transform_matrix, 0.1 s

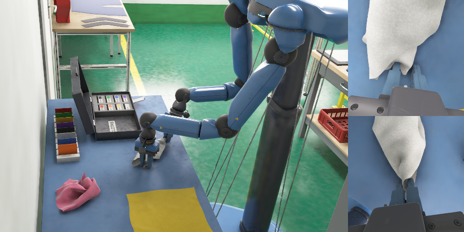R 373 -135 29, 34 24 -91, 70 -72 7, 8. L 500 30 15, 0 0 -100, -82 58 0, 23. Base. Camera 792 1448 1102, -23 -83 -50, -97 23 8
right matrix: 0.632 0.695 0.342 0.373 0.654 -0.716 0.245 -0.135 0.415 0.069 -0.907 0.029; gripper: 0.008
left matrix: -0.576 -0.818 0.003 0.500 -0.818 0.576 -0.003 0.030 0.001 -0.004 -1.000 0.015; gripper: 0.023
base: 0.000 0.000 0.000

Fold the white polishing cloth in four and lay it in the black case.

right matrix: 0.632 0.695 0.342 0.373 0.655 -0.716 0.244 -0.134 0.415 0.069 -0.907 0.030; gripper: 0.006
left matrix: -0.575 -0.818 0.004 0.500 -0.818 0.575 -0.004 0.030 0.001 -0.005 -1.000 0.016; gripper: 0.020
